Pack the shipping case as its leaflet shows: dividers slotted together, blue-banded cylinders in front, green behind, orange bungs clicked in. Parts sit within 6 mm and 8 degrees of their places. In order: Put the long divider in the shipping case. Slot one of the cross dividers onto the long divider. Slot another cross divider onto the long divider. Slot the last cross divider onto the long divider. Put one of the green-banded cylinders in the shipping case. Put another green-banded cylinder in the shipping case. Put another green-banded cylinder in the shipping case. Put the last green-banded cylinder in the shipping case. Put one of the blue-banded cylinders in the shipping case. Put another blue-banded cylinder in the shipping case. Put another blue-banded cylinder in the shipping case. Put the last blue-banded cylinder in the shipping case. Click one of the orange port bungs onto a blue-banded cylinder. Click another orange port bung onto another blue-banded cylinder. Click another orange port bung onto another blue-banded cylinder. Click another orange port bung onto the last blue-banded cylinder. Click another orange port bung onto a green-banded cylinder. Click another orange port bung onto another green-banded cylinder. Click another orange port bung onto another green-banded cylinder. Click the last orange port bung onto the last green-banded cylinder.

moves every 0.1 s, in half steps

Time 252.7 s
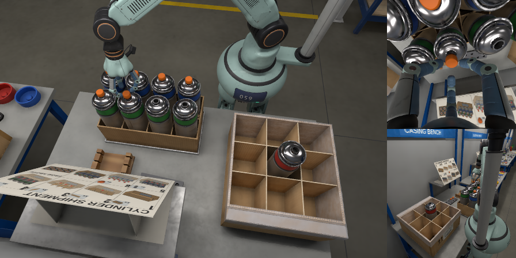C562 R435677386496599483558489419037t500473646i523513646m477513646e513580417

R500500500503500499500t500505500i495497500m504498500
R501500498507500499500t500511500i490494500m510495500
R499500497510500498500t500511500i490494500
R499500497508500497500t500510500i494497500m510495500
R500500500507500499500t500505498i492496496m507496497
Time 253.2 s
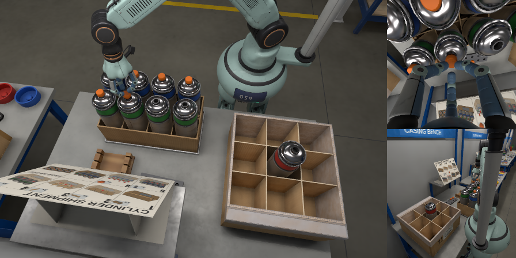C562 R435678385498599489557493419014t500486646i514508647m487508646e512581416

R500500500507500499500t500503500i497498500m503498500
R501500498510500498500t500505497i492495496m507496496
R500500496510500498500t500512494i485491491m514491491
R499502497508500497500t500501500i498499499m502499499
R500504500508500497500t500504499i494497497m506496497
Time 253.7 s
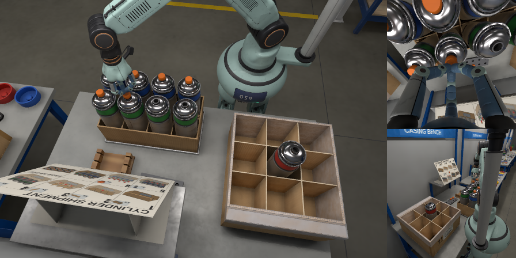C562 R435678385500600498557498418000t500491644i507503643m493504643e511583413

R500508500t500497502i501501502m498501502
R501512498503500499500t500504498i494497497m506497497
R501518498503500499500t500498501i501501501m498501501
R500520500t500497502i504503503m496503503
R500522500i504503503m496503503
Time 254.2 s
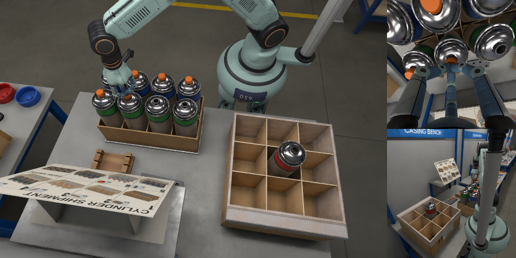C562 R435681385500600500557500418001t500491645i507504644m492504644e510584412

R500524500t500496503i505503503
R500522500t500495503i506503503m496503503
Rt500494503i506503503m495503503
R500508500t500493503i507504503
R500502500t500492504i508504504m494503504
R500500500t500492504m494503504
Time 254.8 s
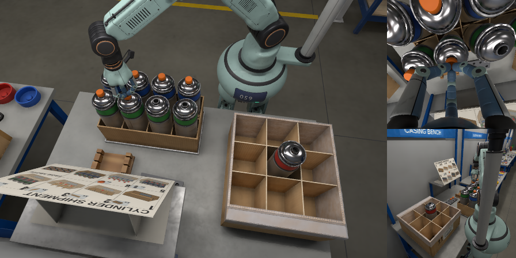C562 R435682385500600500557500418006t500489646i510506646m491506646e509585412

Rt500493503i506503503m494503503
Rt500499500
Rt500503498
Rt500499498i509505502m490505502
R501502498t500488499i520511501m479511501
R502500496i522512500m477512500
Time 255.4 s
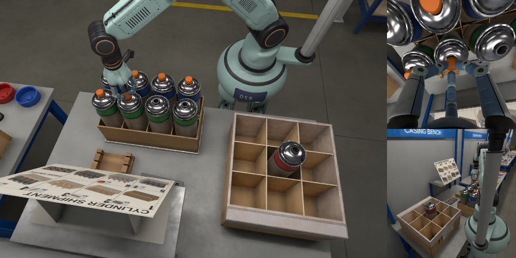C562 R435681385500600500557500418016t500484647i514508647m486508647e509585412

R503484490i511506499m490506499
R506468479i500500499m500500499
R516474447499498502500i495497499m505497499
R524494418497498501500i495497499
R526530405495498502500
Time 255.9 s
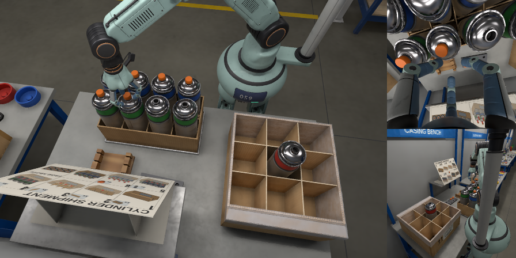C562 R437677377500600500558500419043t500472647i526515647m474515647e512584408

R524564409492496503500
R523580415491494504500m501500500
R525584416488494505500
R526586414488494505500
R523584415491494504500
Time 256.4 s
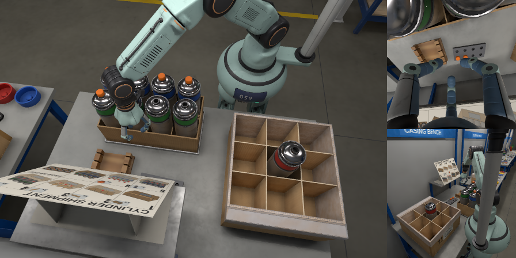C562 R444695352497600492562496421040t500472647i525514646m475514647e510592396

R522584417491496504500
R522588421491496504500
R523594424491496504500
R520598429491496504500
R516602438
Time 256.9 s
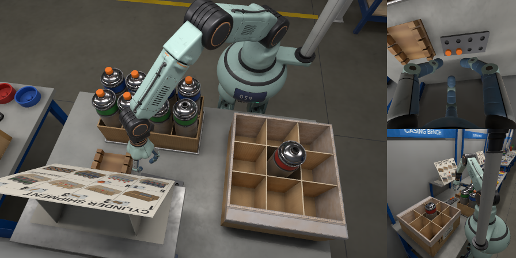C562 R451722328494599485565493425040t500472647i524514646m476514647e508608383

R515606445496498503500
R512602454496498503500
R509594464
R508576475
R504554484
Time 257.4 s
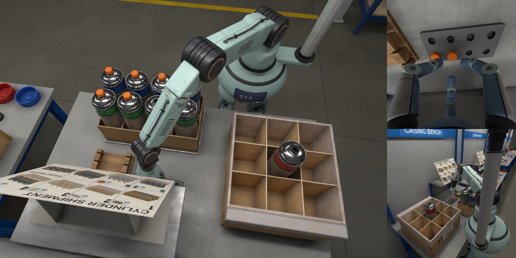C562 R454745317493598483566492426040t500472647i524514646m476514647e506629373

R502526492
hold
hold
hold
hold
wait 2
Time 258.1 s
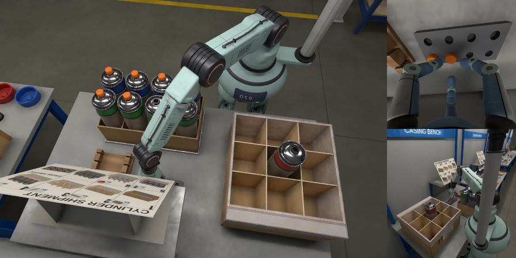C562 R454750316493598483566492426040t500472647i524514646m476514647e506632372

R497518496
R496534494
R496540494
R496534494
R497530496
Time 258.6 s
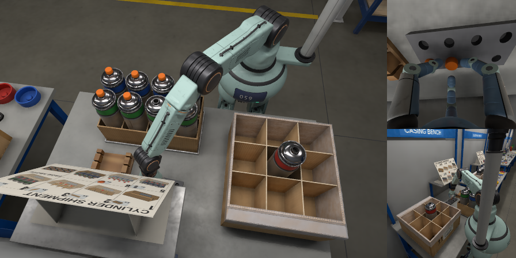C562 R453759314493598483566492426040t500472647i524514646m476514647e505639371

R497526496
R499516497
hold
hold
Rt500512500i491495501m510494500
hold
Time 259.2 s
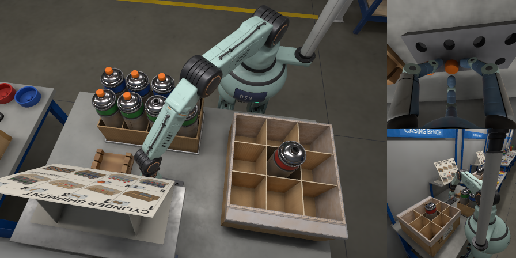C562 R453761314492598483566492426037t500474647i523513646m477513647e504643371

Rt500512500i490494501m511494500
Rt500501500i500499500m505497500
Rt500504498i496497498m504498498
Rt500509495i491494494m509495494
Rt500513494i485491492m514492492
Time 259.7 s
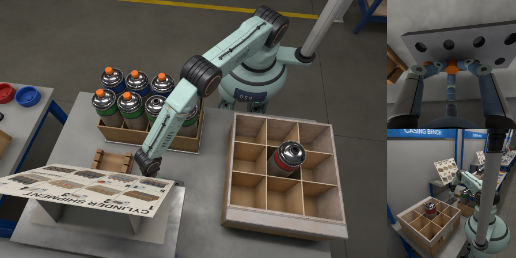C562 R453761314493598483566492426023t500481647i518511647m483510648e504643371

R500496500m514492492
R500482500
R498468499
R500458500
R502444505
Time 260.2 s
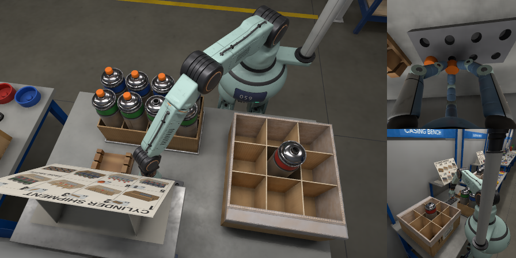C562 R453755314492598483566492426022t500482647i517510646m484509646e505638371

R503424513500502500500
R502408526
R504396540500502500500
R506390550501504498500
R508388556501504498500
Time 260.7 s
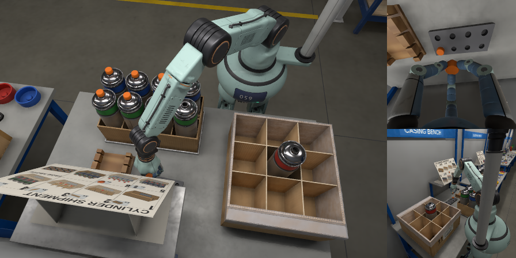C562 R454730322491598482565492424022t500482647i517510646m484509646e509613378

R508390558501504498500
R507390562503504499500
R508394564503504499500
R508396569
R509398574501504498500
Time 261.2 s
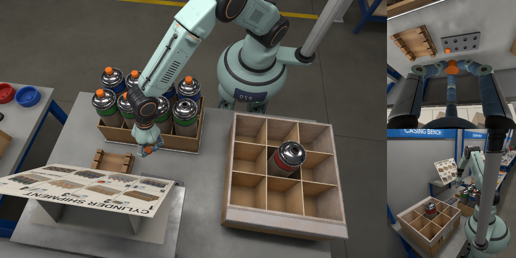C562 R456701339491598482562492422022t500482647i517510646m484509646e517588393

R509404579
R510410586503504499500
R512422596503504499500
R513440603501504498500
R514462606
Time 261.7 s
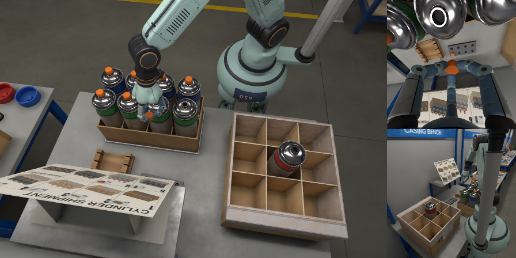C562 R459680360490598483559492420022t500482647i517510646m484509646e530572411

R511480589503502499500
R508492567503502499500
R505500543
R502502519
hold
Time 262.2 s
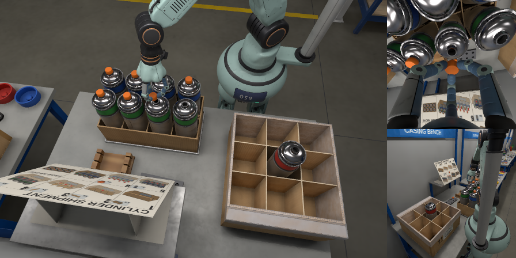C562 R462676379490598483558492419022t500482647i517510646m484509646e534568418

hold
hold
Ri486490493m513493494
hold
hold
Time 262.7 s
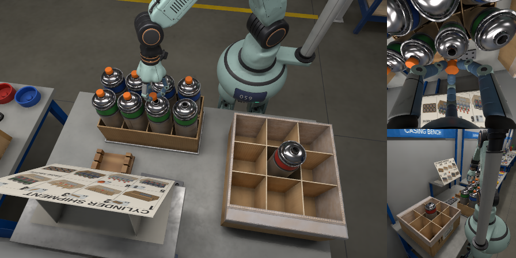C562 R462676379491598483558492419022t500482647i517510646m484509646e534568418

R503512508501500498500
R504522513504500497500
R503524513
R501520507
R501518503
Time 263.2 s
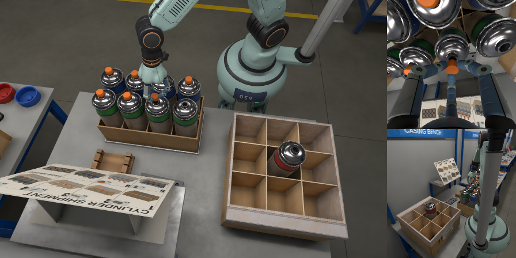C562 R462681381492599485558492419022t500482647i517510647m484509646e532569418

R500516500
R500510500
R500504500
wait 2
Rt500506498i493495497m506496497
R500500500t500499500i499500500m501500500
Rt500498500i502501500m498501500
R498498499t500496500i504502500m497502500
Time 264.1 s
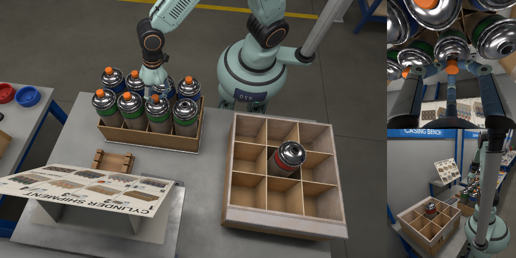C562 R463683381492599485558492419025t500481647i519511647m483510647e532569417

Rt500492500i506503500m494504500
R500496500i506503500
R500490500t500496500i502501500m496502500
R500484500
R500480500
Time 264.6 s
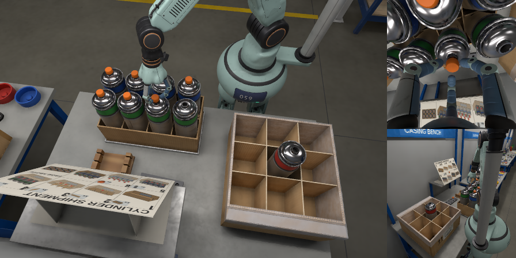C562 R462680381492599485558492419038t500473647i524513647m477513647e533568418

R500478500
R500486500
hold
R500500500
hold
R500500500501500498500t500507500i494497500m505497500
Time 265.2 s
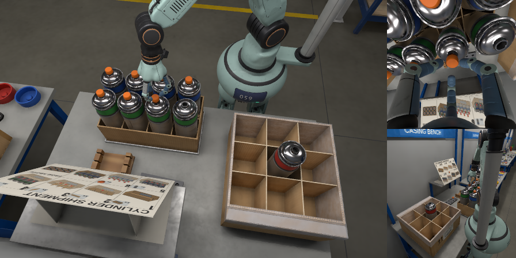C562 R462677381492599485558492419037t500473647i523513647m477513647e534568418

R501500498504500497500t500513500i489494500m510494500
R499500497506502496500t500513500i489494500m511494500
R499500497509502496500t500507500i495497500m505497500
R498500499509500496500t500503499i495497499m505497499
R500500500508500497500t500505498i495497498m505497498
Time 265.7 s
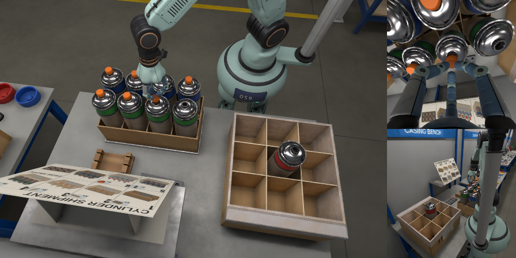C562 R462677381495600492557496418012t500487647i513507647m487508647e532569417

R501500498506500496500t500501500i498499500m503498500
R501500498507500495500t500503499i496498498m503498498
R499502497509500496500t500498501i501500501m500500501
R499502497509500496500
R501504498506500496500
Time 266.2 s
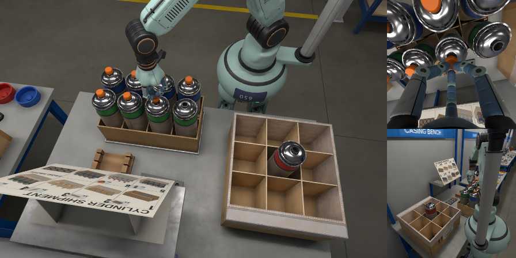C562 R463678381499600499557499418008t500488647i511506647m490506647e530570414

R500510500504500497500
R500514500
R501518498
R500520500
R500522500i500501500
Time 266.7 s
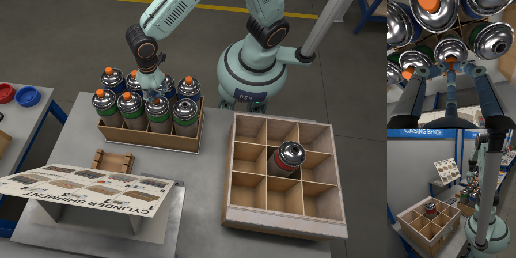C562 R463681381500600500557500418008t500487647i511505646m490506646e528572413

R500526500m499501500
hold
hold
R500510500i500502501
R500502500m499501501
Rm499501502
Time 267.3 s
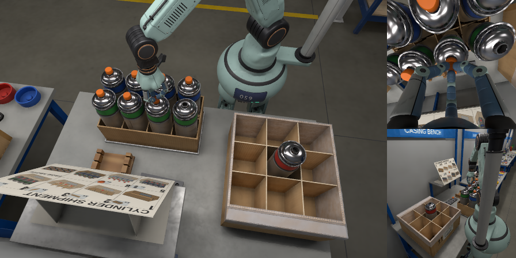C562 R463682381500600500557500418009t500487647i511506646m489506646e528572413

R500502500
Ri500502502
Rm499501501
Rt500495500i505504501m493505501
R498502499t500485500i516510500m483511500
R499498497i519511500m481512500
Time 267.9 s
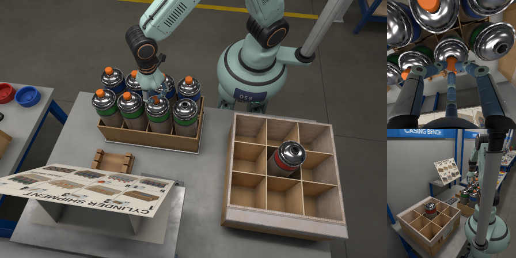C562 R463682381500600500557500418018t500482647i513509647m485509647e528572413

R497484492i518510500m487507500
R494470481500498500500i505502500m497501500
R484476452497498501500i499498500m502498500
R476494425496498503500i496497500
R471534416495496502500m502499500
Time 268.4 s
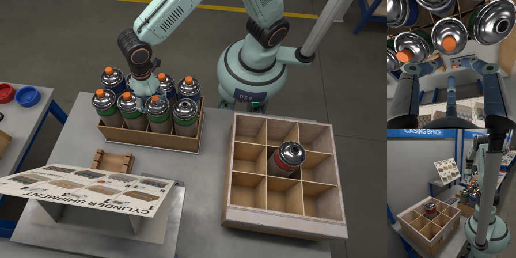C562 R459678368499600498558499419041t500472647i525515647m475514647e526574409

R472568418494496504500
R473582421494496504500
R474584424494496504500
R474586424494498504500
R475588422491498504500
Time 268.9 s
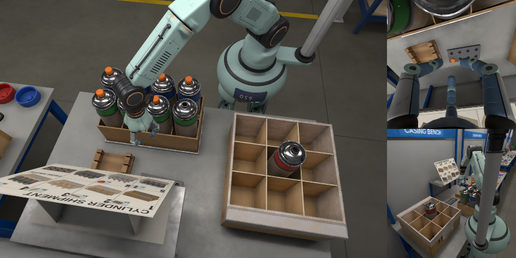C562 R451700347498600494561497421040t500472647i525514647m476514647e514590395

R475588426491496504500
R475590429493496505500
R477594435493498505500
R479598440494498504500
R481604445494496504500
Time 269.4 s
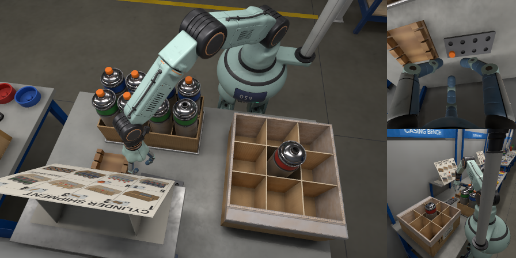C562 R445725328495599489563494423040t500472647i525514647m476514647e505613382

R482606451491496504500
R486602461491496504500
R488590471494498504500
R491572478495498504500
R494550486
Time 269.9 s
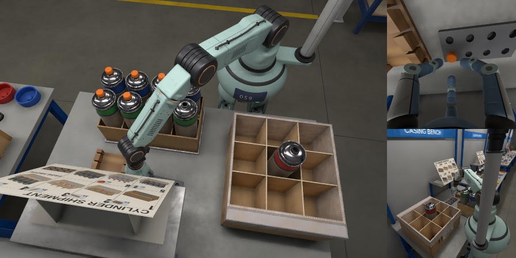C562 R442749319493598484566493425040t500472647i525514647m476514647e500636376

R496526494496500503500
hold
hold
hold
hold
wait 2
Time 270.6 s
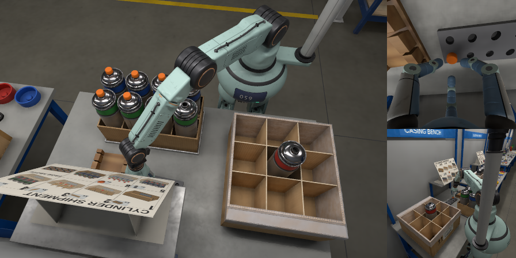C562 R442751319492598483566492425040t500472647i525514647m476514647e500639376

R500518496
R499534493
R499540493
R497532492
R498528495
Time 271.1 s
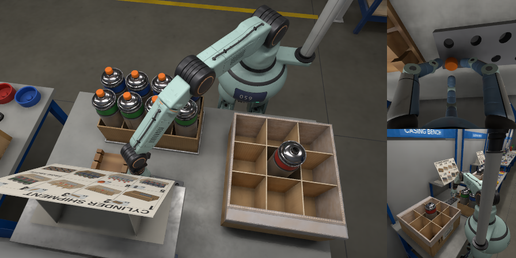C562 R441758317492598483566492425040t500472647i525514647m476514647e500647375

R499526497
R499518497
hold
R500504500
hold
Rt500506500i495498501m506497500
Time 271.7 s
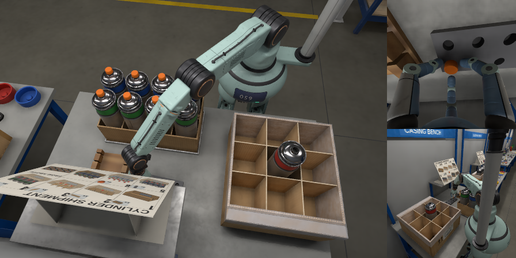C562 R441761317492598483566492425040t500473647i524514646m476514647e500651375

Rt500513500i490494501m511494500
Rt500513500m511494500
Rt500503499i498498499m503498499
Rt500505496i495496496m507495495
Rt500509494i490493493m512492492
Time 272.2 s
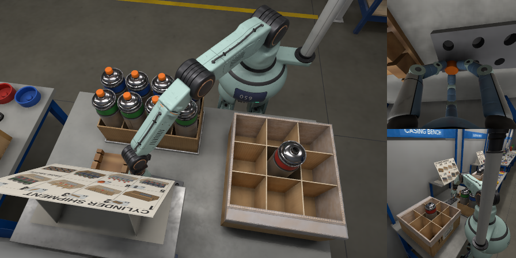C562 R441761317492598483566492425023t500481646i517510646m483510646e500651375

Rt500511495i488493493m514491492
R500500500t500507497i493496497m508494496
R500488500
R500476500
R498464499
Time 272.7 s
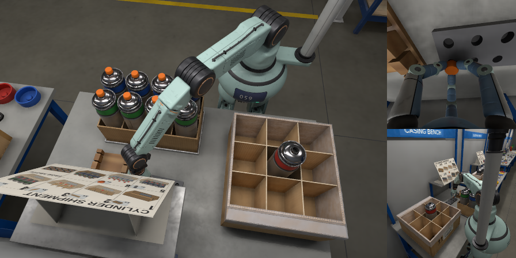C562 R441758317492598483566492425022t500481646i517510646m483510646e500648375

R500454500
R504440505
R512424513
R520408526501502498500i492496496
R530400538t500508497i490495496m510493495
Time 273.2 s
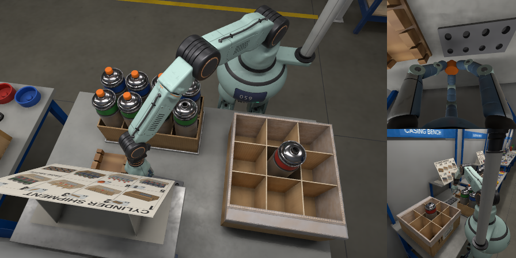C562 R444738321492598483565492425022t500481646i517510646m483510646e502629377

R536394543501502498500t500509496i489494495m511492494
R538398544503504499500t500510496i488494495m512491494
R537398546503504499500
R540400549501504498500m512492494
R543402551
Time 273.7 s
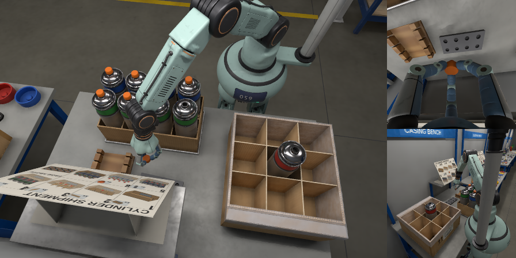C562 R455710334491598483563492423022t500482646i516510646m483510646e512598387

R544406554501502498500
R547408558503504499500
R551412559
R555416564501502498500
R557422569501504498500
